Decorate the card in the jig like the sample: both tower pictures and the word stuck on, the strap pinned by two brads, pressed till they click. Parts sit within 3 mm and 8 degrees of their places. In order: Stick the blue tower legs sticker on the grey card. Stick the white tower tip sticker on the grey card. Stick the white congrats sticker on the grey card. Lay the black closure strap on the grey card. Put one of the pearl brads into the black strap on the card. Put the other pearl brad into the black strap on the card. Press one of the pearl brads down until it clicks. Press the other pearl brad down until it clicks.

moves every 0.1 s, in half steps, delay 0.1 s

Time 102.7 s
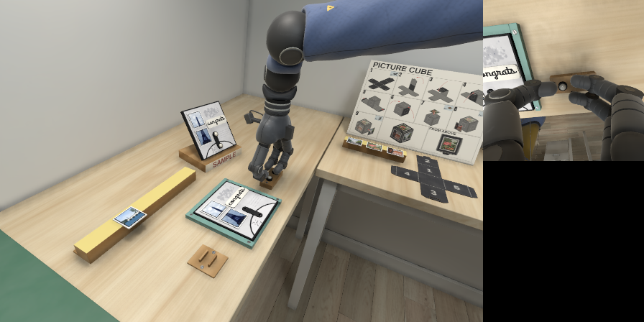C532 R526594390502600501563498578018t500479658i515520660m485520660e622484341

R500510497
R500506497
R500502497500500503500
hold
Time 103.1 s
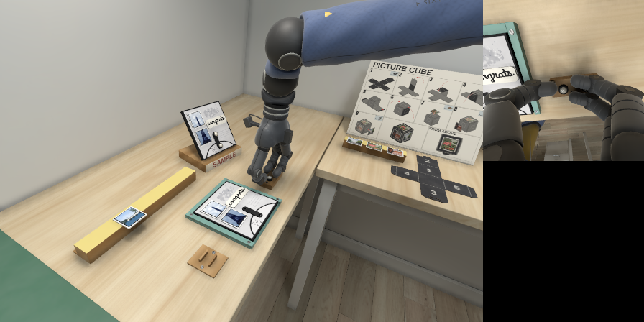C532 R525596390501600501563498578018t500479658i515520660m485520660e622485342

hold
hold
R502498497t500505500i500495500m500495500
hold
Rm500495500
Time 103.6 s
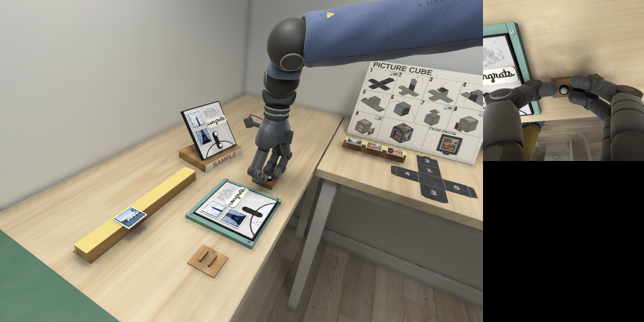C532 R526597390500600501563499578014t500481658i515518660m485518660e623486342

Rt500503500i500496500m500496500
Rt500499500i500499500m500499500
Rt500501499m500498499
Rt500502498i500498499m500497498
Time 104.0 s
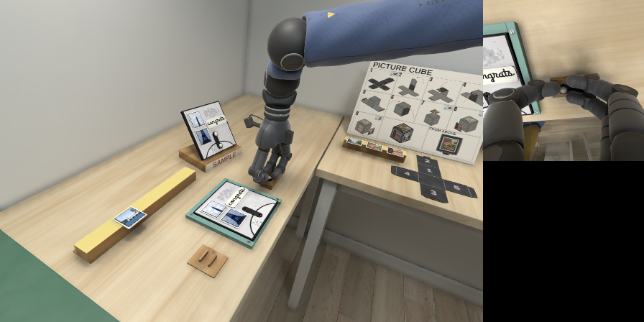C532 R526597390500600501563499578009t500483659i515514660m485515661e623486342

hold
Ri500499499
Rt500503498i500498499m500496498
Rm500495498
Rt500503499
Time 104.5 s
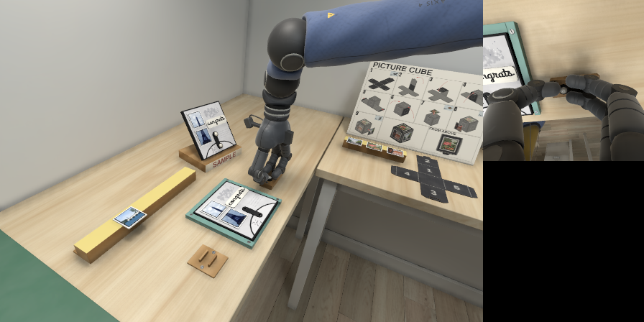C532 R526597390501600501563499578007t500484658i515512659m485515660e623486342

hold
Rt500504499i500499500
Rt500504498
R501496498m500494498
R501492498t500504498i500499500
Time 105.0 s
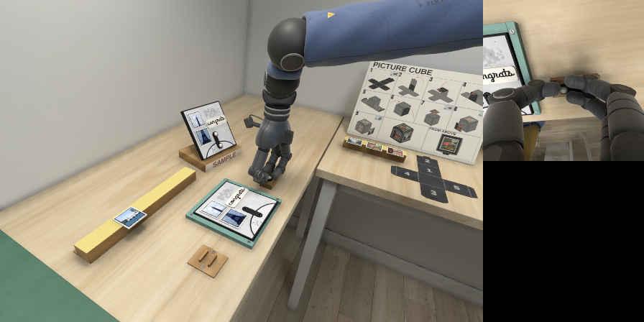C532 R526597390500600501563499578006t500484658i515511658m485515661e623486342

R501488498
R501482498i500499500m500493497
R500474490503500502500t500505498i500499500
R496464475506496505500
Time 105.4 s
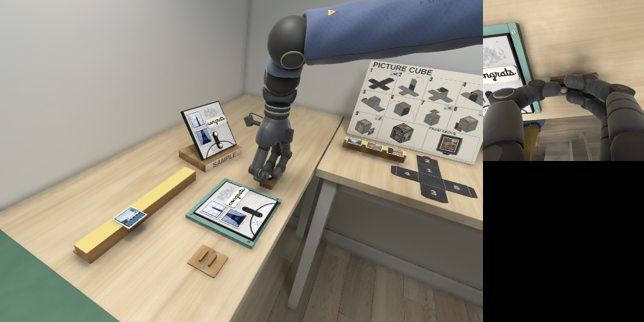C532 R526595390501600501563499578006t500484658i515510658m485515661e623485341

R494462464516494509500
R492470457524494515500
R493480455529496518500
R494486456530496519500
